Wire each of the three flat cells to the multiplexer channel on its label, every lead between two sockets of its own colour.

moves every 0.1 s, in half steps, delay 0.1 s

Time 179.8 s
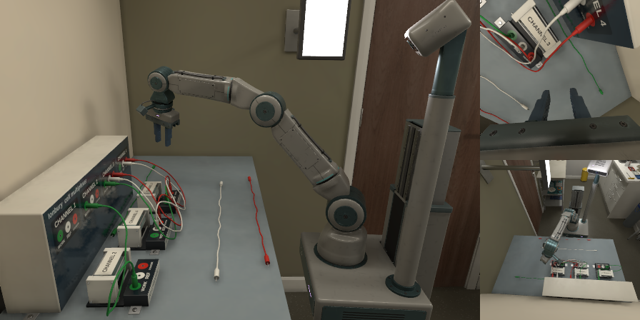C519 R430585538490596526412479543034e520545501

R480520565526472491500
R478520565526472491500
R478524565526470491500
R478526565526470491500
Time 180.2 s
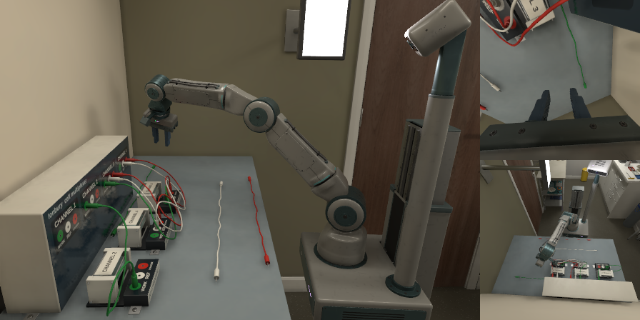C519 R425589553490590542404480520034e516550503

R478528567526472493500
R476532567526472493500
R476538567524470491500
R476544567524470491500
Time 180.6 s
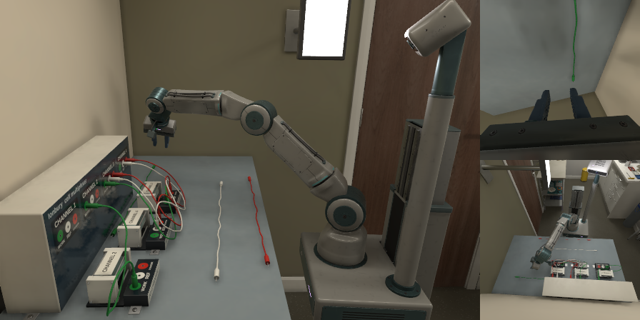C519 R421596567484582555401485495034e514553506

R474548571522468491500
R472552571522468491500
R470556573520468491500
R470560573518466493500
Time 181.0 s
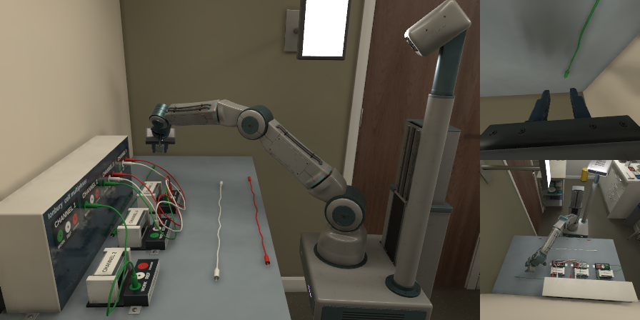C519 R416605580477575562404493473034e511558511

R470558569518466499500
R470554559516466503500
R473546543514470506500
R481538527510478508500
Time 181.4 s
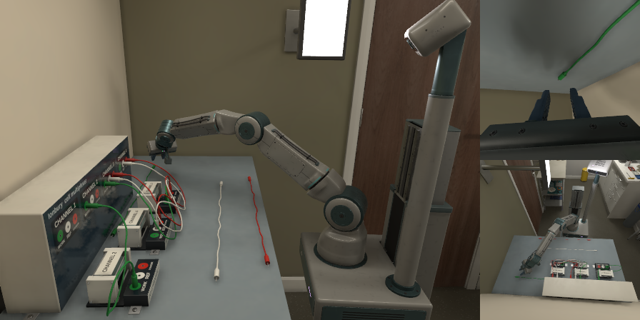C519 R409619596461566564415501447034e510564519

R488526512506486506500
R494510504
hold
R500498500
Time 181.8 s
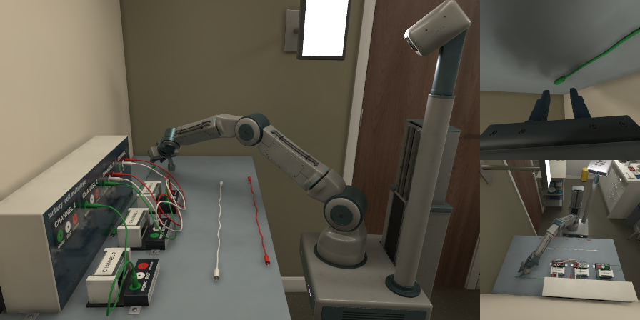C519 R407624599453562563420500440034e510566521

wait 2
R490512514
R481524527
R475536533500500500500
R477530527
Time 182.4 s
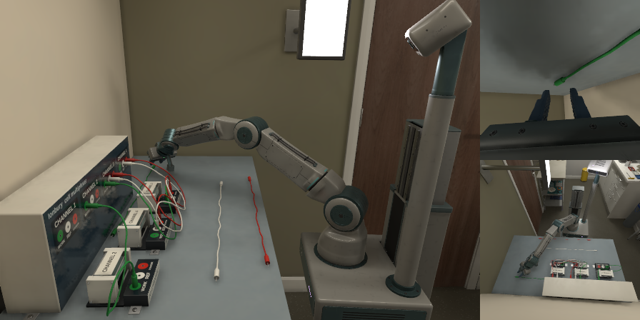C519 R405626602454562563420500441034e508571524

R483524521
R489518516500500500496
R494510510
R496506504
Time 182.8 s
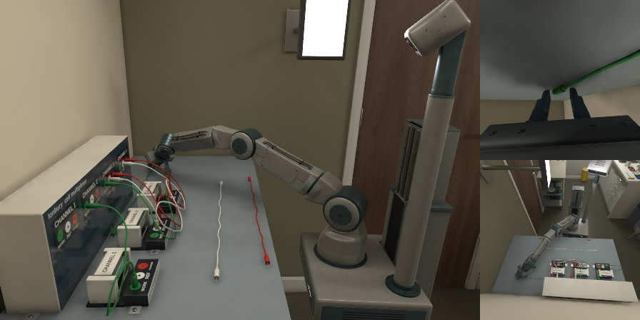C519 R401632607454562563420500441030e505581528

hold
hold
R500500500502500500470
hold
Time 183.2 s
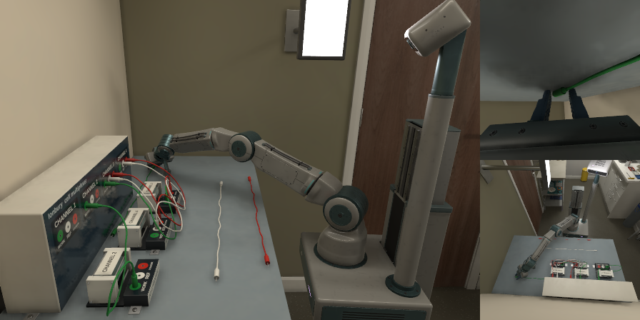C519 R401633607454562563420500441030e504583528

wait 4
R500500500
hold
R500496498
R500484494
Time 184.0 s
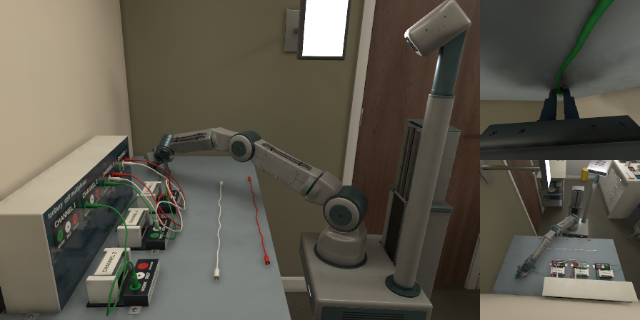C519 R401632607454562564420501441011e504582528

R502468490
R504452488
R504448486
R502466490
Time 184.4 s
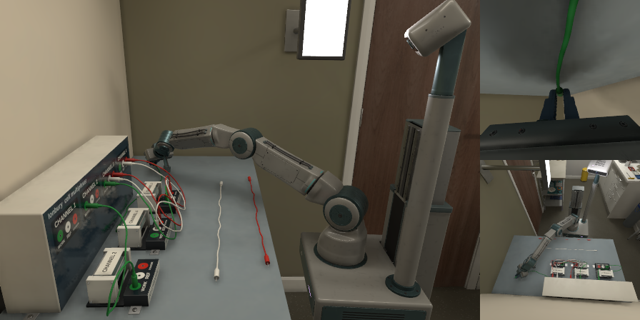C519 R401626605454562564420501441011e505579527

R502488496
hold
hold
hold
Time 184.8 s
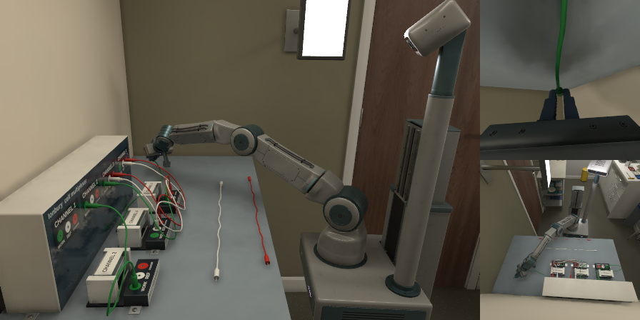C519 R401622604454562564420501441011e506576526

hold
R500472502500502506500
R504442506502506510500
R519418515502510512500
R535412527500512512500
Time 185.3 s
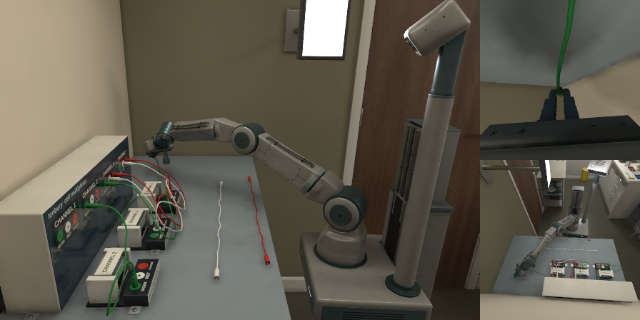C519 R402616605453560565418498442011e507574526

R551410542503510516500
R562414548505510520500
R566424552503512518500
R570428554500516512500
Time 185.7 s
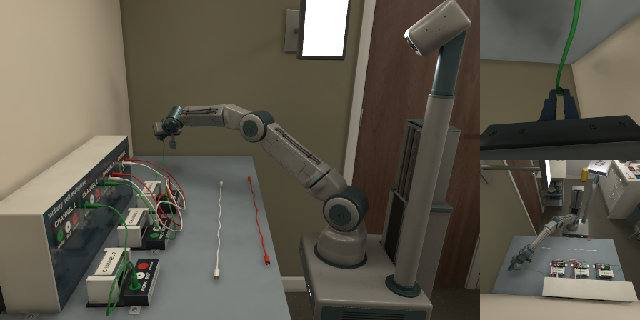C519 R410600611452554569415491448011e515562525

R572432558498516510500
R574434558496516510500
R576438558496516512500
R578438557496516512500
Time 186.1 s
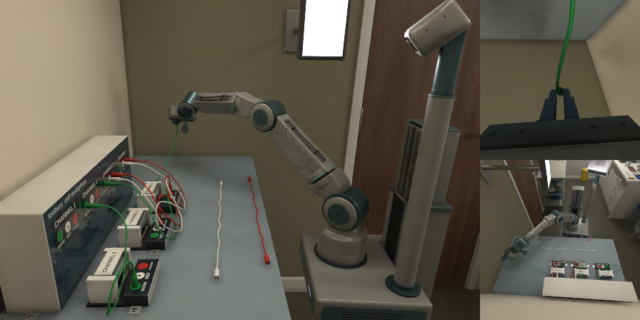C519 R427582625455549575411481459011e524555528

R580438555496518510500
R582440551494520510500
R584444547490520508500
R589446541488520506500
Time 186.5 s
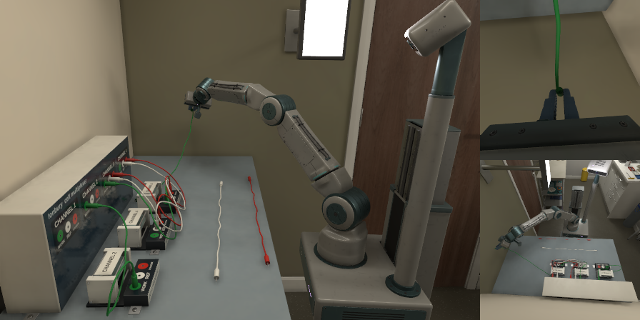C519 R444569637461548579408473472011e531551531

R595452531484522507500
R596462511480522507500
R583480469476522507500
R562502430470520507500
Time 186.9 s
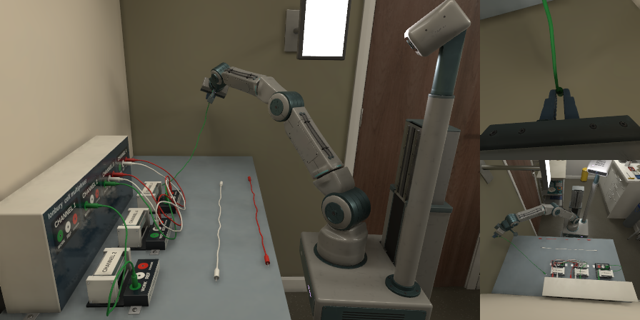C519 R464559643471555578407465490011e539548533

R535510409468518505500
R517516407464518505500
R505518410464518505500
R501516412464518503500
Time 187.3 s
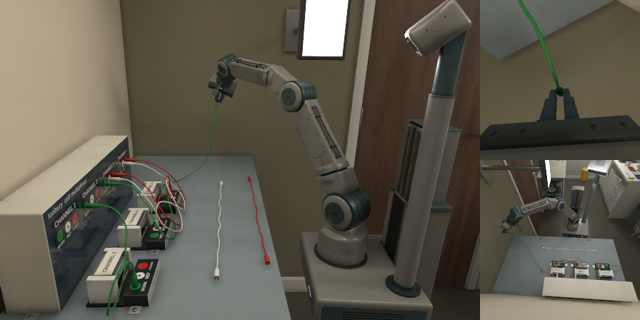C519 R473560626478571567409461512011e545538524

R497516412464518503500
R495516414464518503500
R497514412466520503500
R495514410466520501500
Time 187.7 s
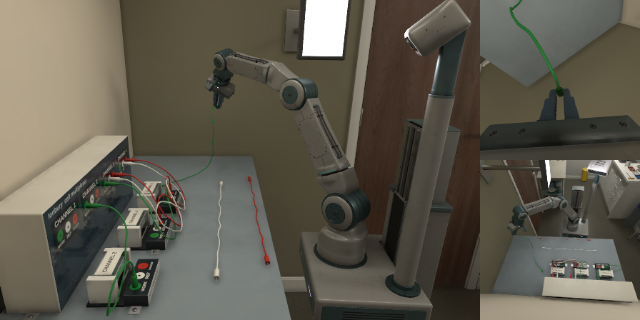C519 R473563607484585550413464534011e545536520

R493514410466520501500
R493514410466520501500
R493514406466520499500
R493514404466522497500
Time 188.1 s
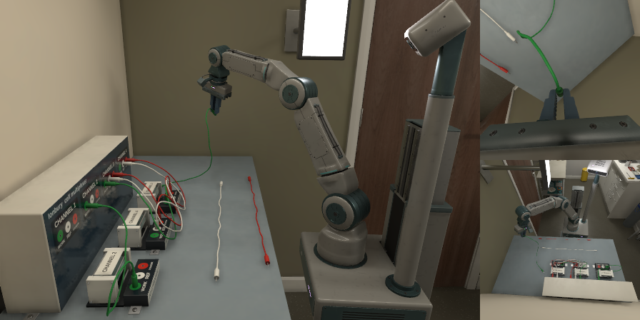C519 R472566590488594532419472552011e544535517

R491514402466522495500
R491512398468522495500
R488514390472524497500
R486514386476526499500
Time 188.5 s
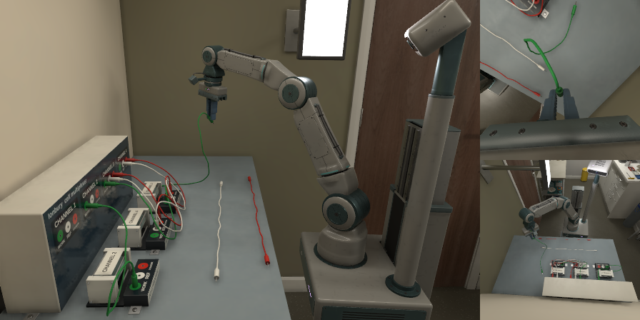C519 R470569567494600507430491571011e543535514

R486512384480526503500
R482512387484524507500
R482512389488524510500
R480514391490526514500
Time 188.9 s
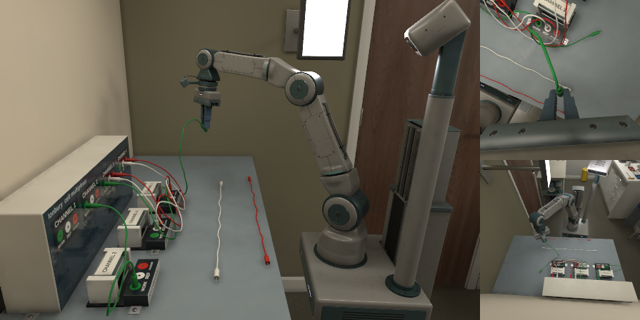C519 R466572542492599493445501584011e548530505

R480514391493526516500
R480516391492526514500
R478516391492526514500
R478518393493526516500
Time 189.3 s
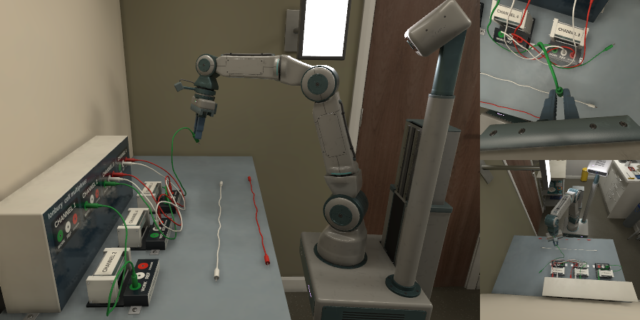C519 R463575521482598491460501592011e557525494

R479520395495526516500
R479522395497526516500
R477524395497524516500
R479526397497524516500
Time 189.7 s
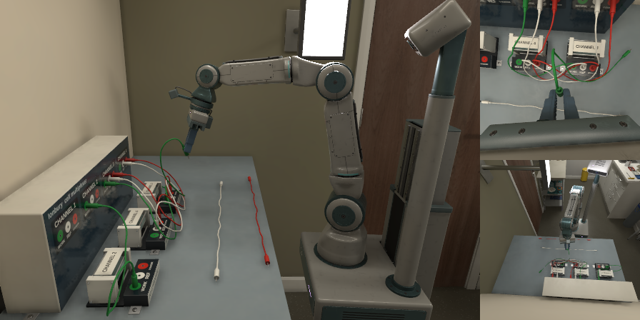C519 R457580495468594492481502598011e564523487

R477532399499526516500
R475536401501526518500
R475542405501526518500
R475548409499526516500
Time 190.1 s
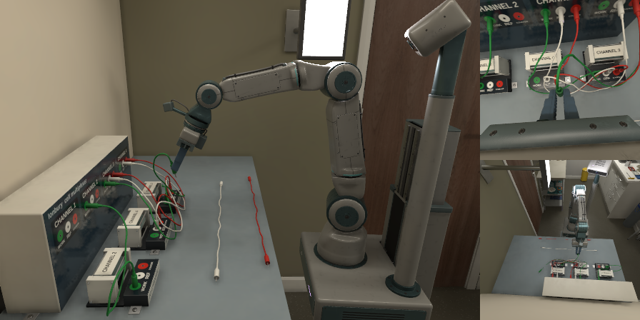C519 R452587473455589499499501600011e565522483

R473560417501526516500
R472572429503526516500
R474584455502522514500
R475588481500520512500
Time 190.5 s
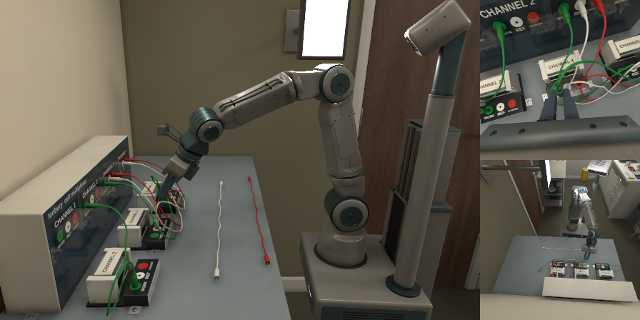C519 R446599455446584509518501598011e557524479

R482576497500514510500
R488558502502510508500
R494530504
hold
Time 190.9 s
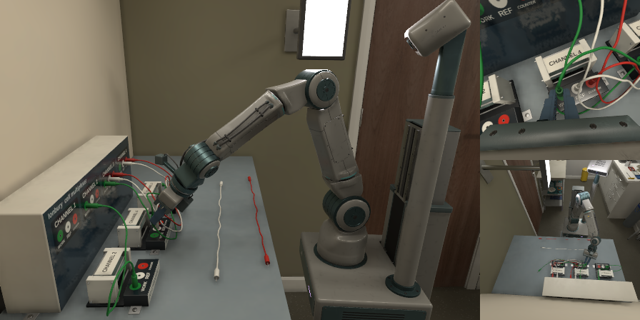C519 R442616452441579516528501596011e548527475

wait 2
R500500500
hold
R500502500500500502500
R502504502500500506500
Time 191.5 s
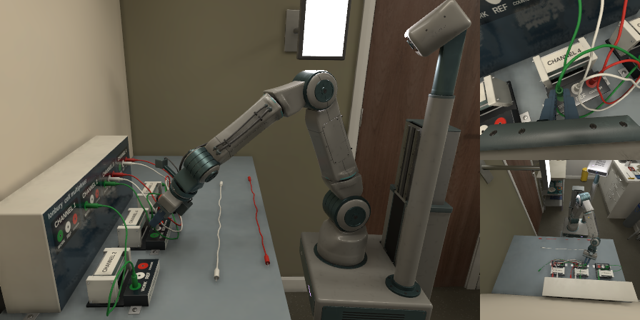C519 R442617452441579517529501596011e547528474

R502508502502500508500
R500510502
R500512500
R500512502
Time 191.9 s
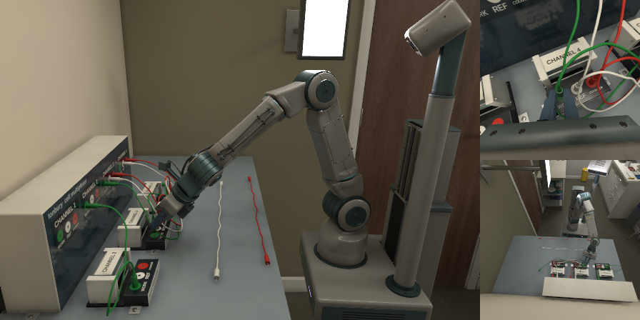C519 R442618452438576518529502596011e547528473

R500512500
R500512500
R500510500
R500514500
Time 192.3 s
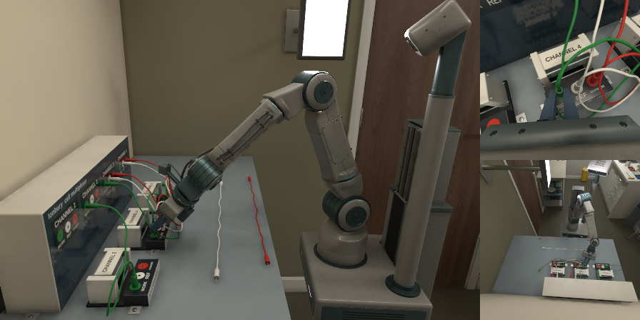C519 R442621453438576518529502596011e546528473

R500516500
R500518500
R500520500
R500524500
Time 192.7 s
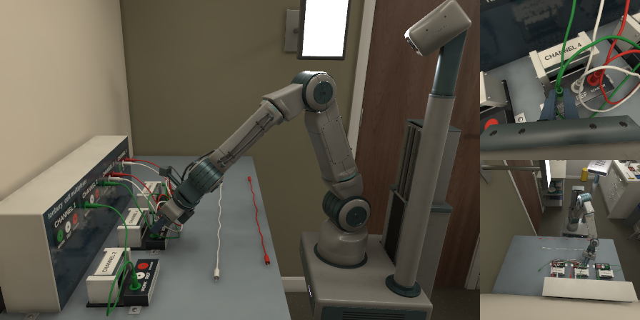C519 R442622453437576518529502596011e546528472

R500526500
R498530500
R498534500500500496500
R498532500500500498500
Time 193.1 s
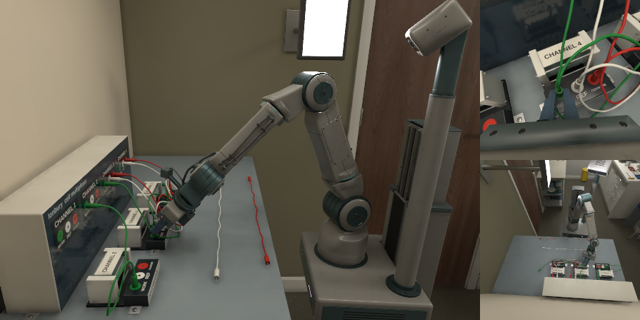C519 R442624453436575518529502596011e545529472

R498502500500500498500
hold
hold
hold
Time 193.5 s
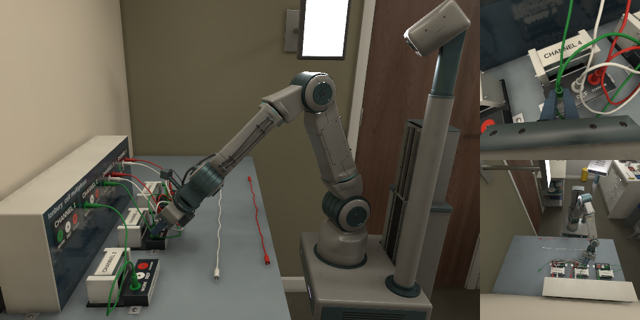C519 R442624453436575518529501596011e545529472

hold
R498500500
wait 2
R498498500500500500510
R498498500500500500509
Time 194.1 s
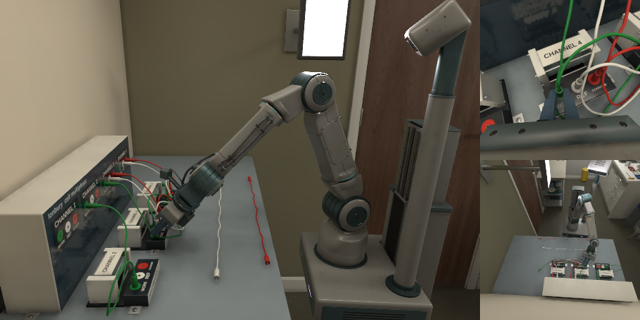C519 R442624453437575518529501596011e545529472

hold
hold
R508492498
R520476493
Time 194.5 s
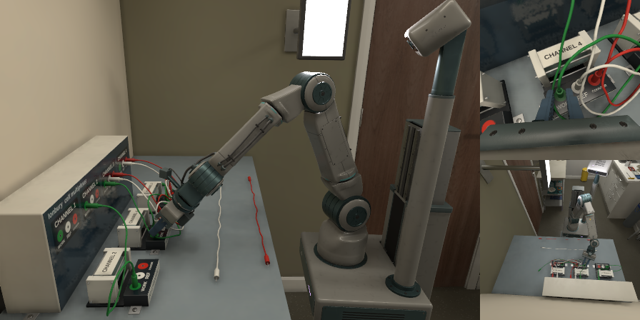C519 R442623453437575518530501596020e545529472

R534454493498502498500
R546434492498504498500
R548418504500506496500
R545408519500506494500
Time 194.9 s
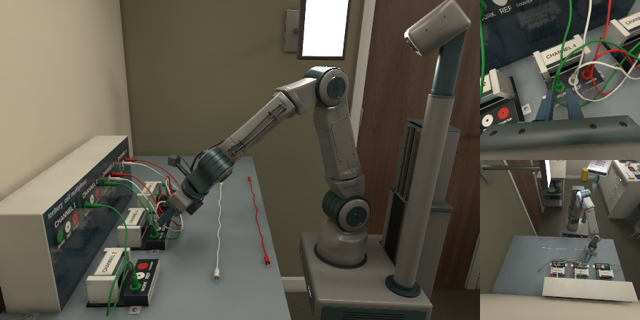C519 R448614451437576519531502595020e554525474

R528412545498508494500
R508424568498508494500
R489438586498508494500
R477450595498508496500
